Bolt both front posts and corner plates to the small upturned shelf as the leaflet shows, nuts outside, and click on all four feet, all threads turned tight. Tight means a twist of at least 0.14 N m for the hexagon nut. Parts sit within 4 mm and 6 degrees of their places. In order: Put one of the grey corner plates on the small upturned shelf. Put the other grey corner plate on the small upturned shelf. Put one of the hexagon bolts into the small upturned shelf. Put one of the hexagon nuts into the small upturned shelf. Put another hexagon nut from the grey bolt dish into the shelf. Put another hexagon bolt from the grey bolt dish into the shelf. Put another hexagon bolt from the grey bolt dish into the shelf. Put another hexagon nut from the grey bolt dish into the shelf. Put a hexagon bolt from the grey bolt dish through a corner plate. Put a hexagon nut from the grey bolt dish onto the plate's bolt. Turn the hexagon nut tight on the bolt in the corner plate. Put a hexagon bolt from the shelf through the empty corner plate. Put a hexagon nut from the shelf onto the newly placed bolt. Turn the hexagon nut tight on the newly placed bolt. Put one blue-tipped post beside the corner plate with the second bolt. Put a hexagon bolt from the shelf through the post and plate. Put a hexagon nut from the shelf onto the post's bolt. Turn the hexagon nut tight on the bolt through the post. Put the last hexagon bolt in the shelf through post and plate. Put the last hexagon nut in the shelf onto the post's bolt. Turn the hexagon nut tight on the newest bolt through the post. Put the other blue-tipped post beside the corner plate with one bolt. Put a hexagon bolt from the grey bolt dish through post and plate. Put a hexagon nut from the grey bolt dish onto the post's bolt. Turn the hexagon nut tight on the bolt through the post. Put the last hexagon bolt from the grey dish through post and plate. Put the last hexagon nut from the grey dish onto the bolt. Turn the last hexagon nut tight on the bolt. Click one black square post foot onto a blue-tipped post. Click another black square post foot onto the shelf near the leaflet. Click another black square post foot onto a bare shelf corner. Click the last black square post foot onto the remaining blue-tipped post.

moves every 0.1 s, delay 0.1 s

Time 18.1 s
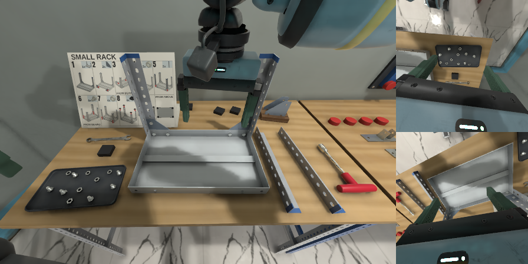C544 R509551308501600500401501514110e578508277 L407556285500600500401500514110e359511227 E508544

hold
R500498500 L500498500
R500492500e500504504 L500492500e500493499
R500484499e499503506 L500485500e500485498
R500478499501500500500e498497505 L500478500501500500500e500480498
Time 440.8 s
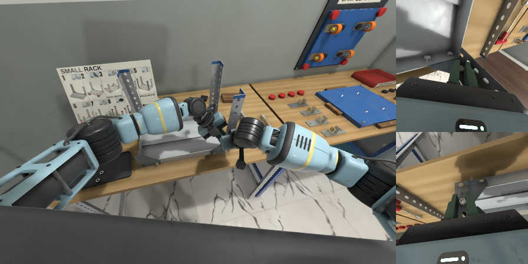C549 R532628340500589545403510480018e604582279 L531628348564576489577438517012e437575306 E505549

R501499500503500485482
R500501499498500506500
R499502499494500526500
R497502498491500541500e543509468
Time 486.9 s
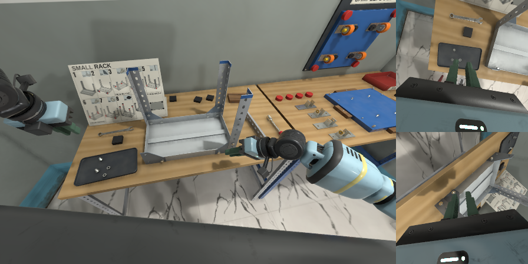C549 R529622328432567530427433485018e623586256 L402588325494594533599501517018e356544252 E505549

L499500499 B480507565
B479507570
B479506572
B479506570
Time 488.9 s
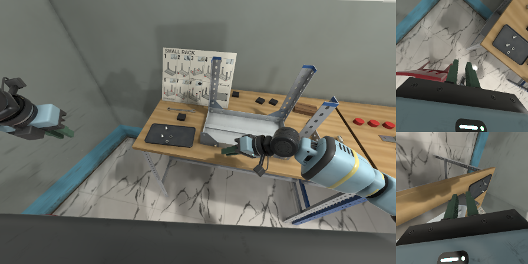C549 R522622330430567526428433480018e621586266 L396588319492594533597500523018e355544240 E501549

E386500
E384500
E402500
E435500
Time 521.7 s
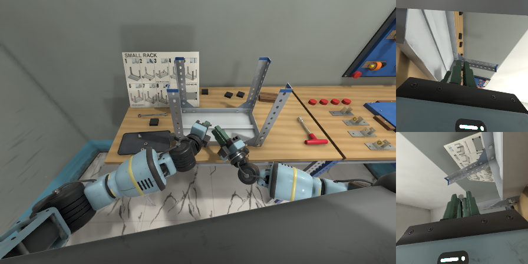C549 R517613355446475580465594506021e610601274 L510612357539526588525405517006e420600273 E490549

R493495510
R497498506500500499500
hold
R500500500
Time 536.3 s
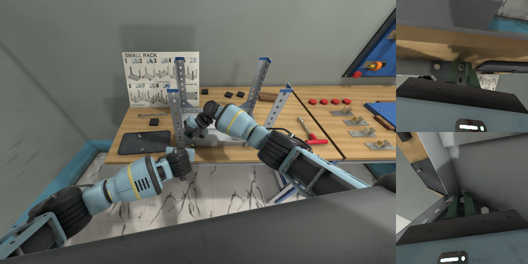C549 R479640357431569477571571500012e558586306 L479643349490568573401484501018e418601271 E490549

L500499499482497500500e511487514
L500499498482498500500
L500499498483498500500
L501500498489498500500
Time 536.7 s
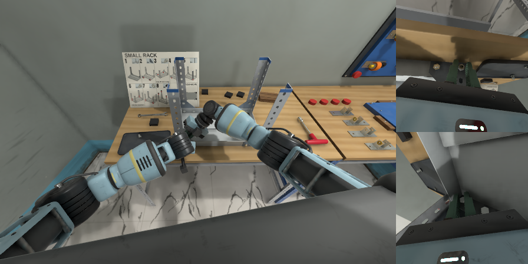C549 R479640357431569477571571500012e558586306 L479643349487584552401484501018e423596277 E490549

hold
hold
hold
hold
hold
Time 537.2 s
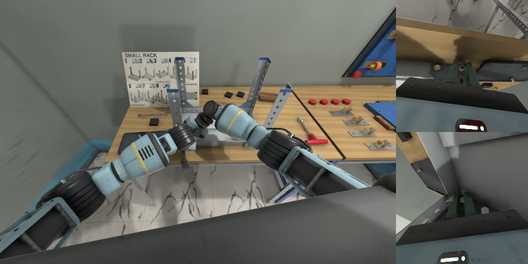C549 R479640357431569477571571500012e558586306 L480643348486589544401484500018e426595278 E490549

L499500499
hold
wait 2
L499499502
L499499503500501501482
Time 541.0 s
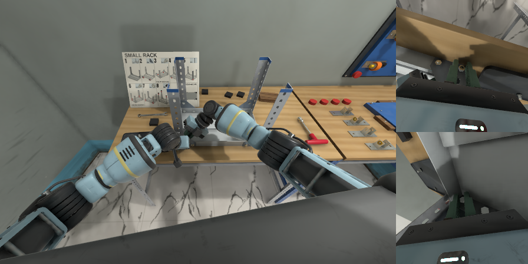C549 R479640357431569477571571500012e558586306 L480643348519588543402521501018e417598273 E490549

L500497501501499474500
L499499501500499494482
L501501500500500515500
L500502500500501533500e520482528
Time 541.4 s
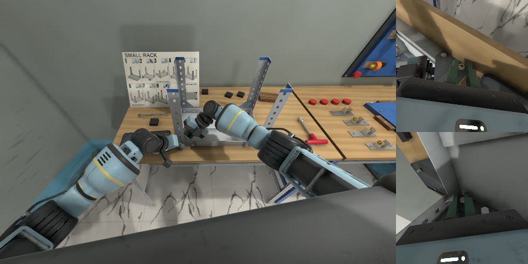C549 R479640357431569477571571500012e558586306 L480643349542580543411546500013e409604264 E490549

L500503500500501547500
L499503500500500554500
L499503499500500551500
L498502499499501543500
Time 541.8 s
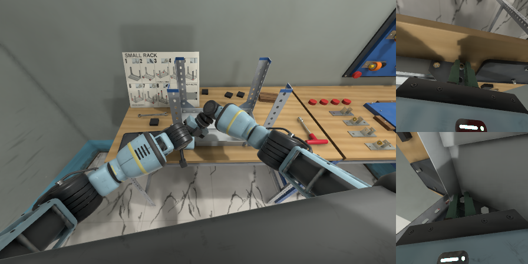C549 R479640357431569477571571500012e558586306 L479642349482588544402479500012e424595278 E490549

L499501499499501525500
L499501499499501506510
L500502499499501484506e477503497
L501502500500500467500
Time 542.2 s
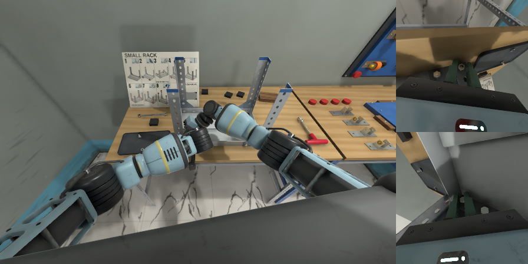C549 R479640357431569477571571500012e558586306 L479642349459580544411454501022e439591282 E490549

L501501500500500454500
L502500500500500447500
L501498500500500448500e452524462
L500497500500499456500
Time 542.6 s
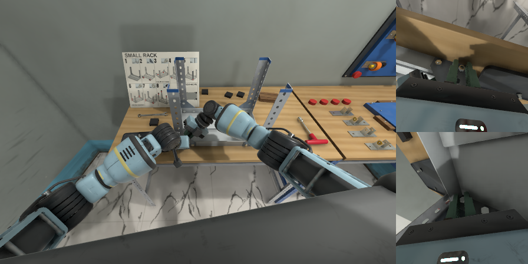C549 R479640357431569477571571500012e558586306 L480643349519588543402521501018e418599273 E490549

L500498501501499474500
L500500501501500493482
L501501500500501515500
L500502499499501533500
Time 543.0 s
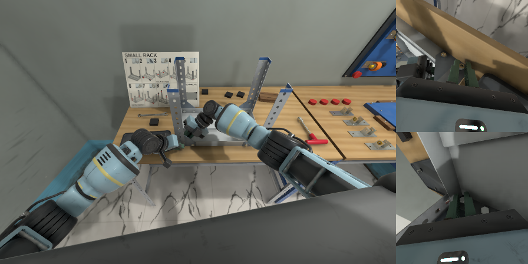C549 R479640357431569477571571500012e558586306 L480643349543579543412547501013e409604264 E490549

L500504499499500547500
L499504499500500554500e554473539
L499503499500501552500e559475532
L498502499499501543500
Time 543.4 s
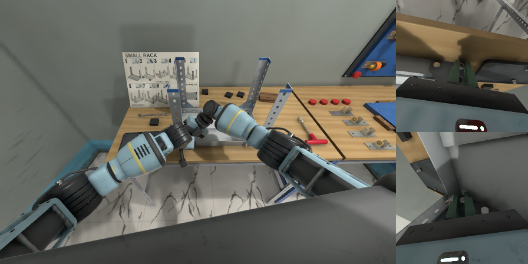C549 R479640357431569477571571500012e558586306 L479642349482588544402480501012e424595278 E490549

L499502499499500525500
L499502499499500507510
L500503499499501485506
L501502500500501466500
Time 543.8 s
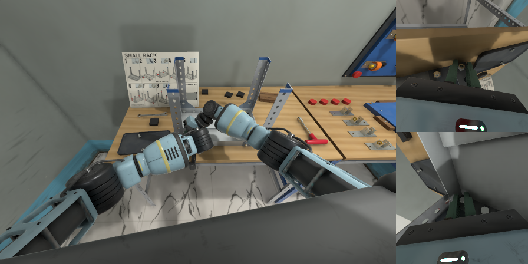C549 R479640357431569477571571500012e558586306 L479642349459580544411454501021e439590283 E490549

L501501500500500453500e441520476
L501499500500500447500
L501498500500500449500
L500497501500499457500
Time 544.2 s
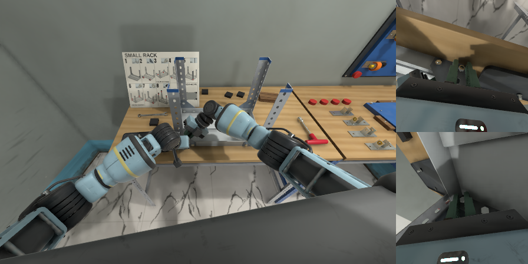C549 R479640357431569477571571500012e558586306 L480643349519588543402521501018e417598273 E490549

L500497501501499474500
L500500500501500493482
L501502499500501515500e507491514
L500502500499500534500
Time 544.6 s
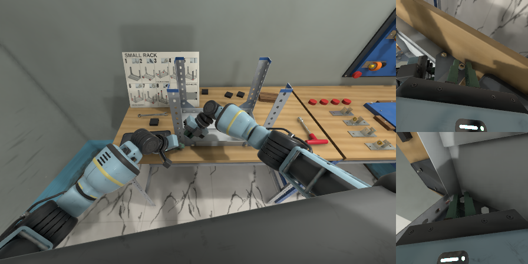C549 R479640357431569477571571500012e558586306 L480643349543579543412547501013e409604264 E490549

L500503500500500547500
L499503500500501554500
L498503500500501552500
L498502500500500543500
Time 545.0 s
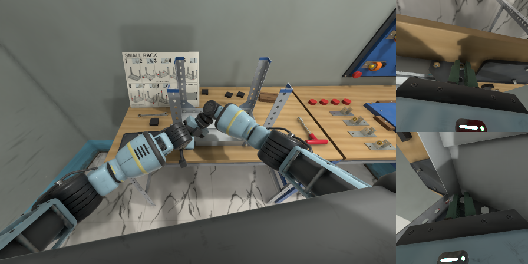C549 R479640357431569477571571500012e558586306 L479642349482588544402480501012e424595278 E490549

L499501500500500525500
L499501500499501507510
L500502500499501485506e477503497
L501503500499500467500
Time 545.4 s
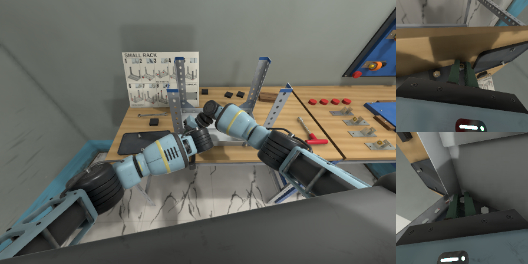C549 R479640357431569477571571500012e558586306 L479642349459580544411454501018e439591282 E490549

L501501500500500453500
L501499500500500446500e440524464
L501498500500500449500
L500497500501499457500
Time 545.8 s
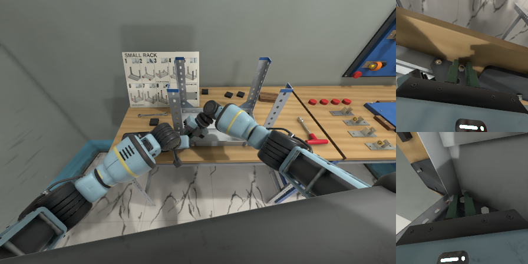C549 R479640357431569477571571500012e558586306 L480643349520588543402521501018e417598273 E490549

L500498500501499474500
L500499501501500494482
L501502500500501516500
L501503499499501533500
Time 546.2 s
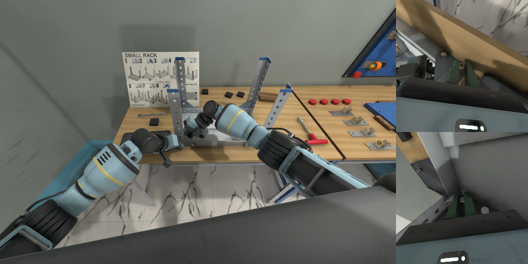C549 R479640357431569477571571500012e558586306 L480642349542580543411546501013e409604264 E490549

L500504499499500547500
L499504499500500554500e553473540
L499504499500500551500
L498503499499501543500
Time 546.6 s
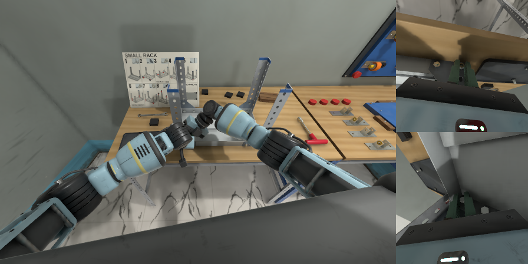C549 R479640357431569477571571500012e558586306 L479642350482588544402480501012e424595278 E490549

L498503499499501526500
L499503499499501507510
L500504499499500484506
L500504499499500466500
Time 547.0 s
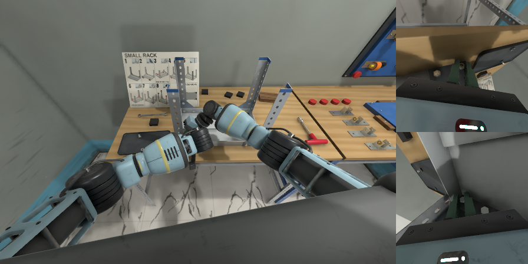C549 R478640357431569477570571500012e558586306 L479642349459580545411454501020e439590283 E490549

L501502500499500453500e441519476
L501499501500500447500
L501497501500500449500
L500497500501500457500
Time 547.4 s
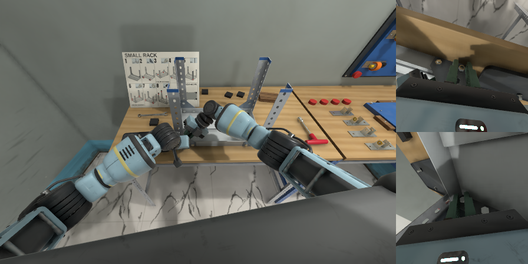C549 R479640357431569477571571500012e558586306 L480643349519588543402521501018e417598273 E490549

L500497500501499475500
L500500500500499491500
hold
hold
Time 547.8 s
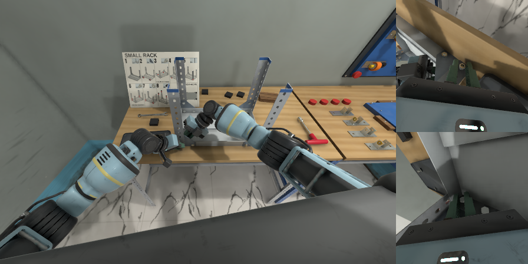C549 R479640357431569477571571500012e558586306 L480643349546578543414551500018e409604264 E490549

hold
L500502500500501517482
L499502500500501535500
L499502500500500548500e537475539
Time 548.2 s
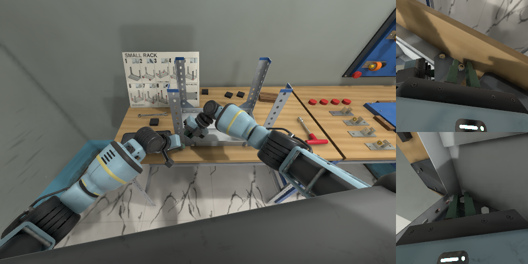C549 R479640357431569477571571500012e558586306 L480643349533584543406535501015e410603266 E490549

L498502500500500553500
L498502500500500551500
L498501500500500543500
L499501500500501525500
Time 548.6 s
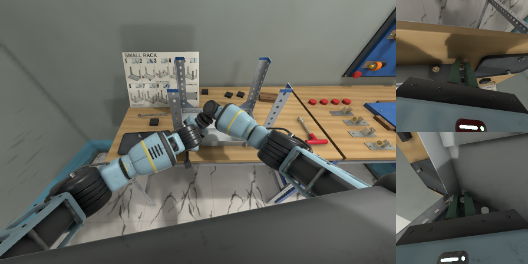C549 R479640357431569477571571500012e558586306 L479642349467583544407463500012e430593281 E490549

L500501500499501506510
L501502500499501484506
L502502500499501466500e454512487
L501502500500500453500
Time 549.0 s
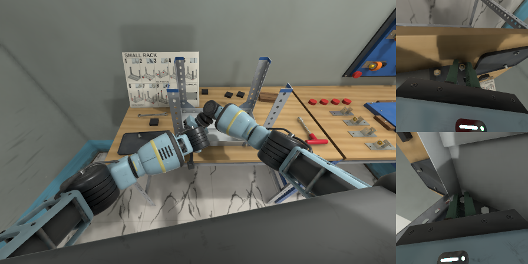C549 R478640357431569477570571500012e558586306 L479643349469584544406465501018e436591282 E490549

L501500500500500446500
L501499499500500448500e451524462
L501497500501499456500
L500497501501499474500
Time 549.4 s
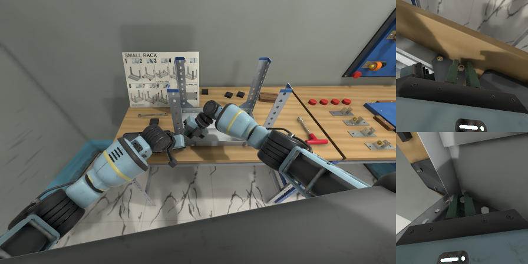C549 R479640357431569477571571500012e558586306 L480643349533584543407536501018e413601269 E490549

L499500501500500493482
L500502500500501515500
L501502499500501533500
L500504499499500547500
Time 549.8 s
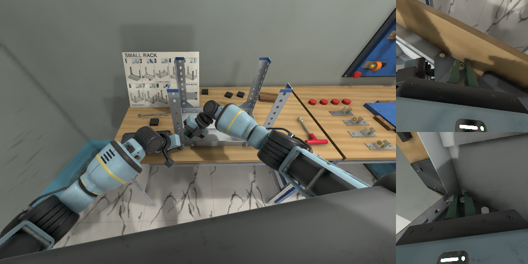C549 R479640357431569477571571500012e558586306 L480643349533584543407536502013e410602266 E490549

L499504499499500553500e554474539
L499503499500500551500e559475532
L498503499500501543500
L499502499499501526500
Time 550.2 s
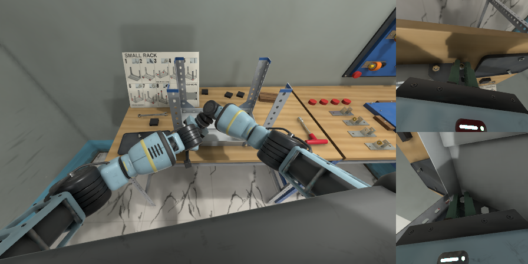C549 R478640357431569477571571500012e557586306 L479642350468583545407464500012e430592281 E490549

L499502499499501507510
L500503499499501484506
L501503500499500466500
L502502500499500453500e442520476
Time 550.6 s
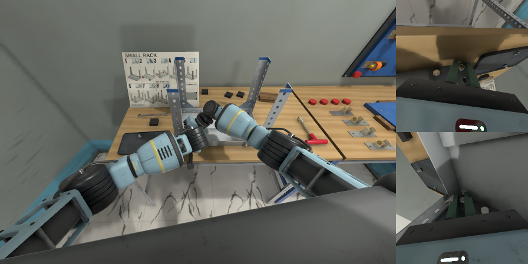C549 R479640357431569477570571500012e558586306 L479643349470584544406465501018e435591282 E490549

L502499500500500447500
L501498500500500449500
L500497500501499457500
L500497501501499474500
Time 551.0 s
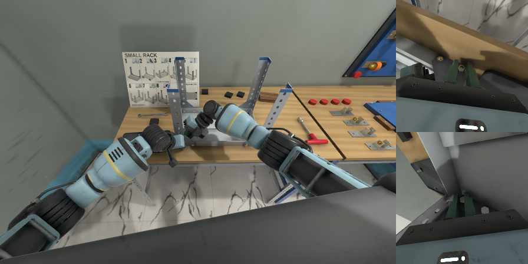C549 R479640357431569477571571500012e558586306 L480643349533584543407536501018e413600270 E490549

L500499500500500493482
L500502500500501515500
L501503499500501533500e521482528
L500504499500500547500
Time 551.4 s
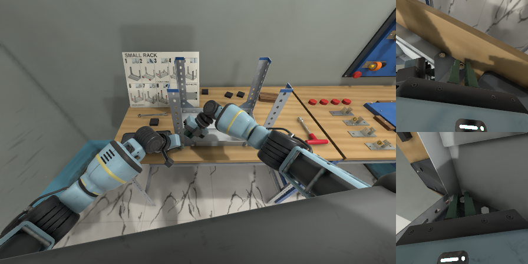C549 R479640357431569477571571500012e558586306 L480642349533584543407536501012e410602266 E490549

L499504500499500554500
L499504500499500551500
L499503500499501543500
L499502499500501525500
